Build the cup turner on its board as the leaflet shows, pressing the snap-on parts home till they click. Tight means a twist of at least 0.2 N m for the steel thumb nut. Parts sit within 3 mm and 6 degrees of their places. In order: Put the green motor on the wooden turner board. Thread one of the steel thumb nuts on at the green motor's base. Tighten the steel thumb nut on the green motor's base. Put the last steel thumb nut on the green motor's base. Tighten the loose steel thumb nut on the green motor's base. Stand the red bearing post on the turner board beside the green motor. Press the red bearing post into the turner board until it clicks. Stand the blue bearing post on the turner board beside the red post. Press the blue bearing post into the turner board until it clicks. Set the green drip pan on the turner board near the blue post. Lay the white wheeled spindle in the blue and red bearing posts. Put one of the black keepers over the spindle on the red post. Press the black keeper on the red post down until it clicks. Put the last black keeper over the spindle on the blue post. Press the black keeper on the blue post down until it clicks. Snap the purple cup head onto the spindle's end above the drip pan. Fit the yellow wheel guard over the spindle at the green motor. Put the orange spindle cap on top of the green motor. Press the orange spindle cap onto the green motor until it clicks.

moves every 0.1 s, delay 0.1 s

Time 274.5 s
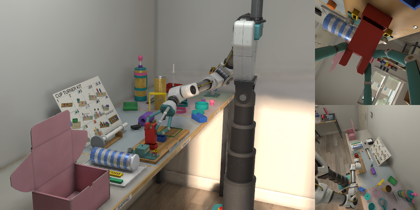C517 R493689765461538416591499458041t500451700i514508700m486509700e589651887

hold
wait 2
R501500499
R501502498501500500500
R501503499
R500503499
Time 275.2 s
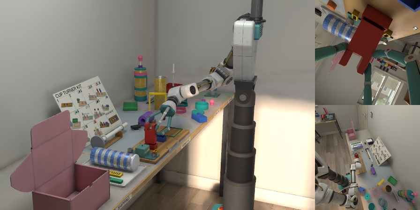C517 R493690765461538416591499458041t500451700i514508700m486509700e589651887

R500502499
R500501498
hold
R502500498
hold
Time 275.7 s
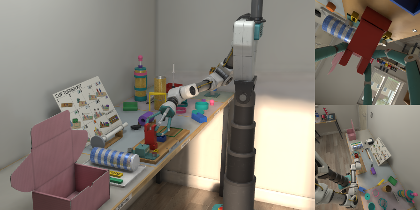C517 R493691765461538416591499458041t500451700i514508700m486509700e588651887

R502500499
hold
R501501500
hold
R500501500
R500501499
